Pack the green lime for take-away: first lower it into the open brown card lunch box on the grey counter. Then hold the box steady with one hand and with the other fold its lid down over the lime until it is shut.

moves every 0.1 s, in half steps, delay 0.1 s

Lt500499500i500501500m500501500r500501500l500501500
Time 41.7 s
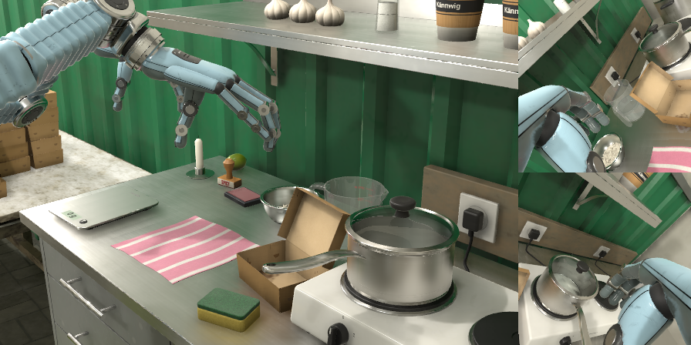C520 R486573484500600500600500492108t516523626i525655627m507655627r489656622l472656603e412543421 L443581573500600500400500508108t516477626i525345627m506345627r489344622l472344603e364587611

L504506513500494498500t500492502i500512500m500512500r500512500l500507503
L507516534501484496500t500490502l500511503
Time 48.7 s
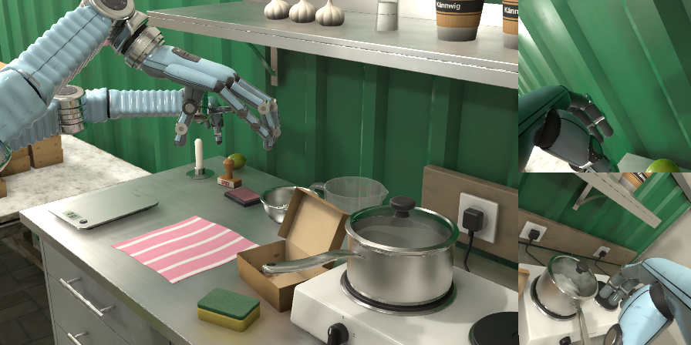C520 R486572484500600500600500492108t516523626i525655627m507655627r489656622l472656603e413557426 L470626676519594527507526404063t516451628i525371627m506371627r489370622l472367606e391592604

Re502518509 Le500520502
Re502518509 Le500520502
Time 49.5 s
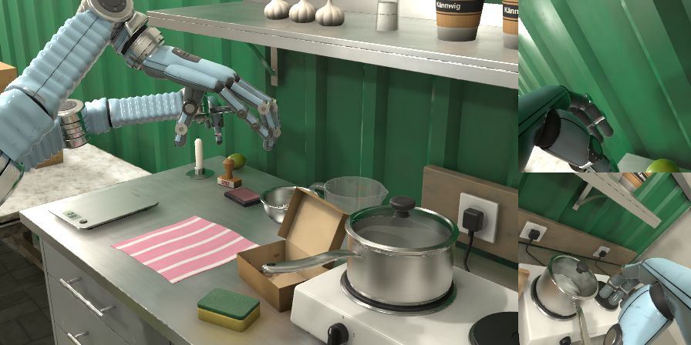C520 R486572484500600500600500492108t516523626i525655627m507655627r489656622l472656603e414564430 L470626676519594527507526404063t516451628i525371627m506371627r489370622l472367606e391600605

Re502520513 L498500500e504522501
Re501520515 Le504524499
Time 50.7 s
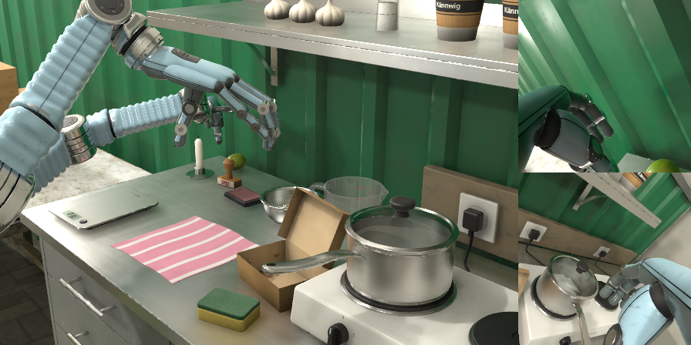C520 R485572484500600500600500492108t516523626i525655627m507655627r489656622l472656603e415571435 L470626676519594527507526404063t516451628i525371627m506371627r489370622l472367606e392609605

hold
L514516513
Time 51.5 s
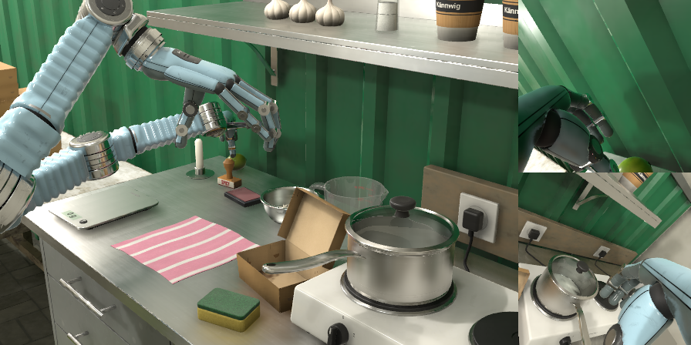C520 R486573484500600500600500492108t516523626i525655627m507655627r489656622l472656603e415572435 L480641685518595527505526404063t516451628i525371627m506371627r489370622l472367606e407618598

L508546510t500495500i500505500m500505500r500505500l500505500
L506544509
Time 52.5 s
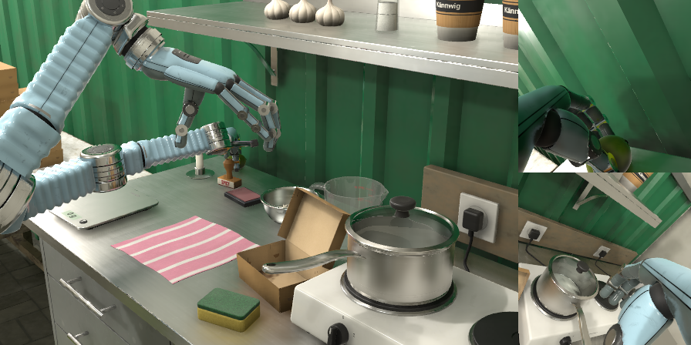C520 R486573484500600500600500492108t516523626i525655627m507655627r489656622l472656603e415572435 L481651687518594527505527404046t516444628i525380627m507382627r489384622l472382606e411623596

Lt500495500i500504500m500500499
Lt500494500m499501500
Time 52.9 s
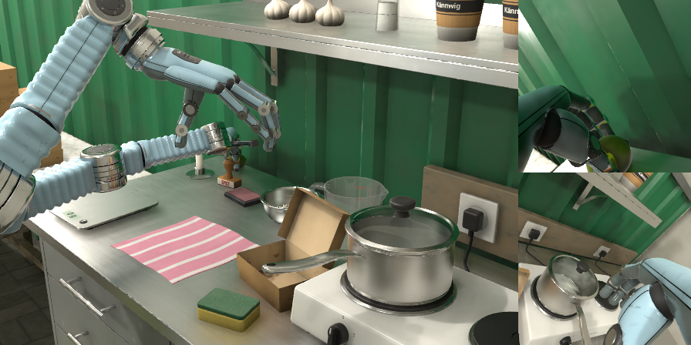C520 R486573484500600500600500492108t516523626i525655627m507655627r489656622l472656603e415572435 L481651687518594527505527404042t516441628i525382628m506381627r489386622l472383606e411623596

Li499504500r500501500
L498494498500502500500i499504500m500503500r500501500l500501500
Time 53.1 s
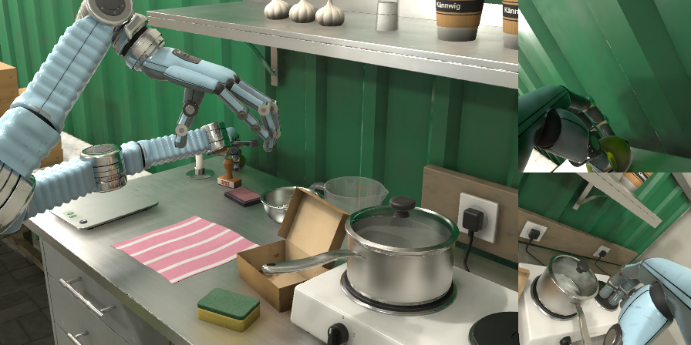C520 R486573484500600500600500492108t516523626i525655627m507655627r489656622l472656603e415572435 L481651687518594527505527404041t516440628i525382628m507382627r489386622l472384606e411623596

L496470489500508500500
L490440480500512502500t500496499i500504499r500501500
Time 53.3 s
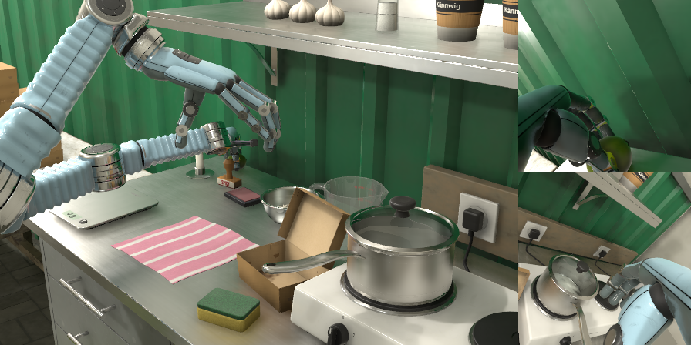C520 R486573484500600500600500492108t516523626i525655627m507655627r489656622l472656603e415572435 L482649686519594527502527404040t516440628i525383628m506383627r489387622l472384606e408622598

L485412471502518502500
L487400463502522502500
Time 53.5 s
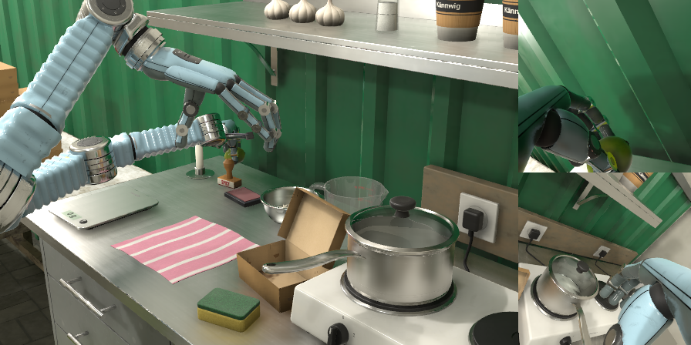C520 R486573484500600500600500492108t516523626i525655627m507655627r489656622l472656603e415572435 L480640683520594526496528404041t516440627i525383627m506383628r489387622l472385606e401617602

L487408451501528504500
L490422439501532506500
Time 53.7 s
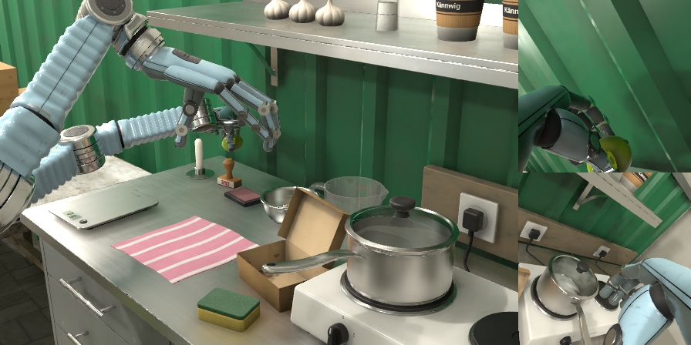C520 R486573484500600500600500492108t516523626i525655627m507655627r489656622l472656603e415572435 L479630678521595525486528405041t516440627i525382627m506382628r489387622l472385606e393612605

L494448427501536506500
L500474418501538506500
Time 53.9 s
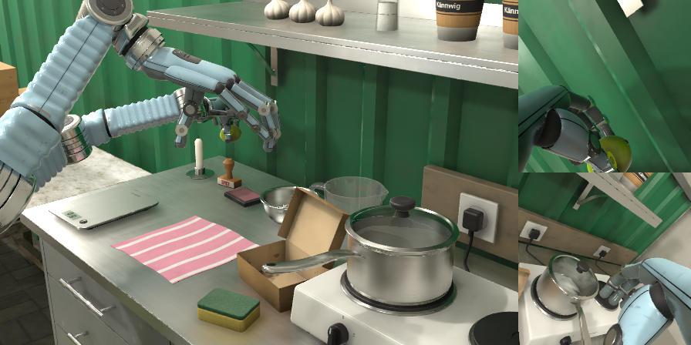C520 R486573484500600500600500492108t516523626i525655627m507655627r489656622l472656603e415572435 L478624671521595523474529408041t516440627i525382627m506382628r489387622l472385606e385607607

L503492415501538506500
L503498413501538506500
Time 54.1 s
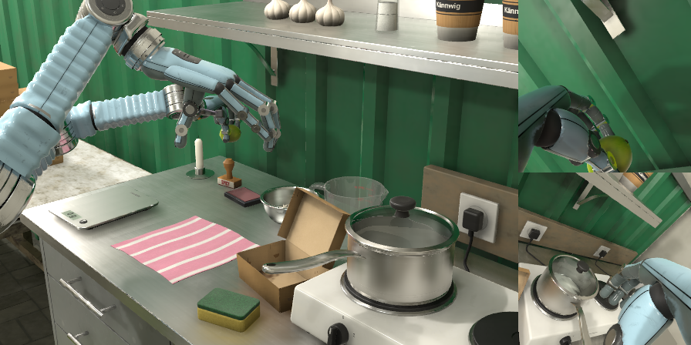C520 R486573484500600500600500492108t516523626i525655627m507655627r489656622l472656603e415572435 L479623664522595522463529412041t516440627i525382627m506382628r489387622l472385606e382604607

L503502413499538506500
L503502413499538506500e456472495
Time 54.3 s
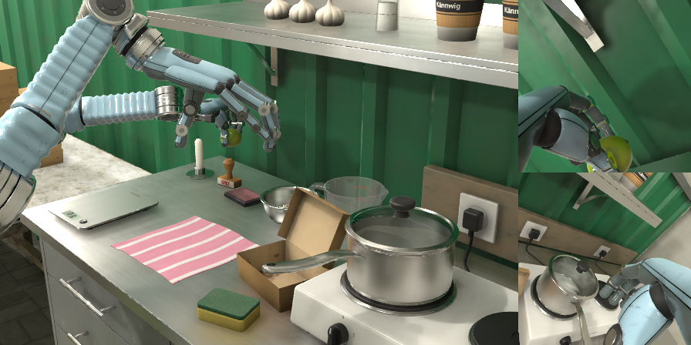C520 R486573484500600500600500492108t516523626i525655627m507655627r489656622l472656603e415572435 L480624652523596519448528420041t516440627i525382627m506382628r489387622l472385606e373598607

L503500415501538506500e462480496
L503498415501538506500
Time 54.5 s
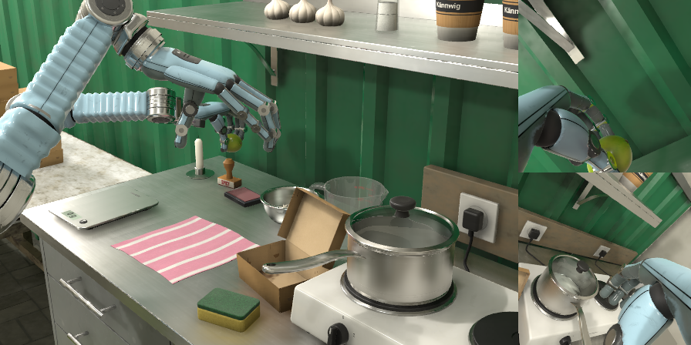C520 R486573484500600500600500492108t516523626i525655627m507655627r489656622l472656603e415572435 L480624643523596516436528428041t516440627i525382627m506382628r489387622l472385606e369595606

L503500415501538506500
L505500413501540506500
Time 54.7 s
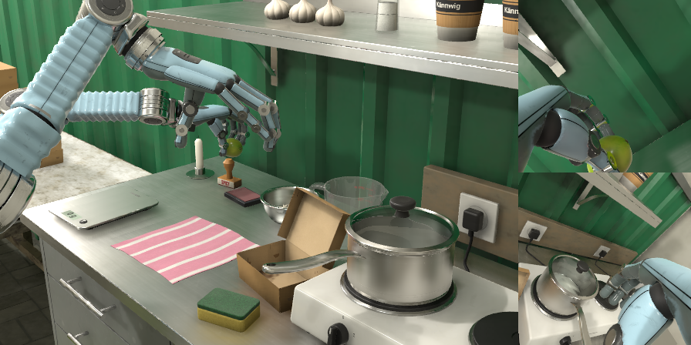C520 R486573484500600500600500492108t516523626i525655627m507655627r489656622l472656603e415572435 L481624633523596514426526438041t516440627i525382627m506382628r489387622l472385606e366593605

L505500413501540506500
L505500413501538506500
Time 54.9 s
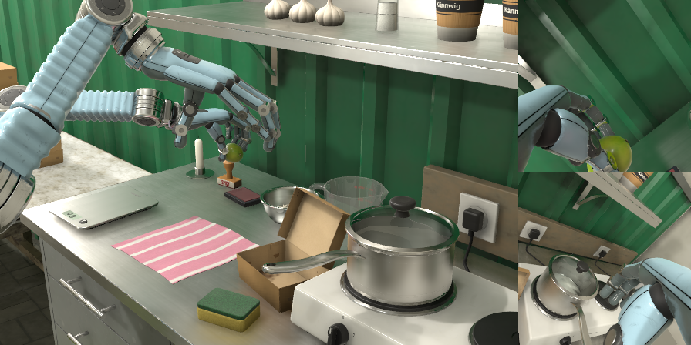C520 R486573484500600500600500492108t516523626i525655627m507655627r489656622l472656603e415572435 L481625624522597511417525450041t516440627i525382627m506382628r489387622l472385606e364592605

L505500413501538506500
L505498415501538506500
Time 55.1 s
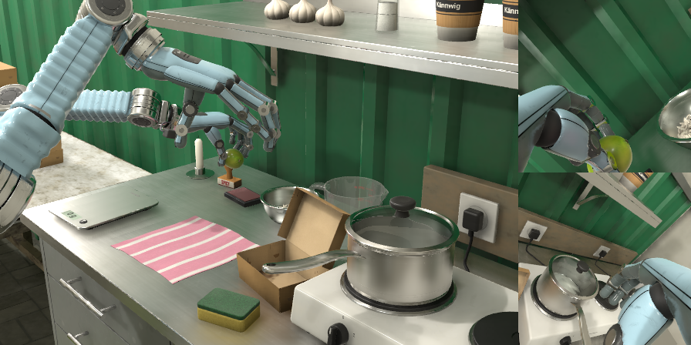C520 R486573484500600500600500492108t516523626i525655627m507655627r489656622l472656603e415572435 L482625617521597509412523458041t516440627i525382627m506382628r489387622l472385606e363592605

L505498415501538506500
L505500413501538506500
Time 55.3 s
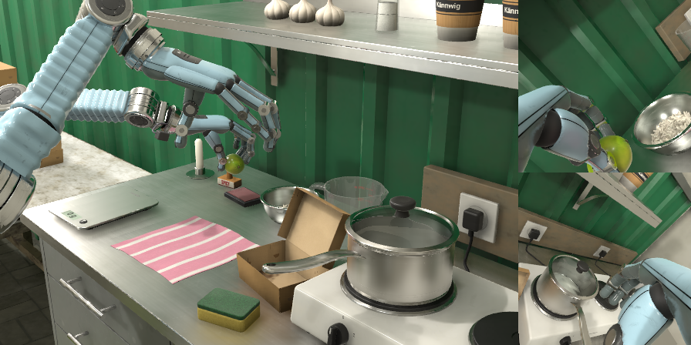C520 R486573484500600500600500492108t516523626i525655627m507655627r489656622l472656603e415572435 L483625605520598507405521475041t516440627i525382627m506382628r489387622l472385606e363592605

L505500413501538506500
L505498413501538504500
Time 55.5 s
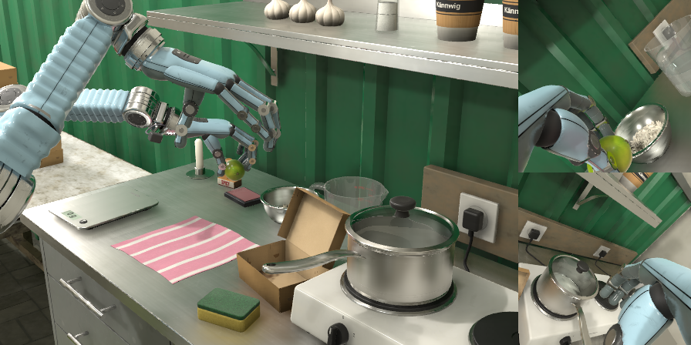C520 R486573484500600500600500492108t516523626i525655627m507655627r489656622l472656603e415572435 L483625598519598505403519485041t516440627i525382627m506382628r489387622l472385606e363592605

L505500413501538504500t501496500i499505500m500503499r500501500
L505500413501538506500
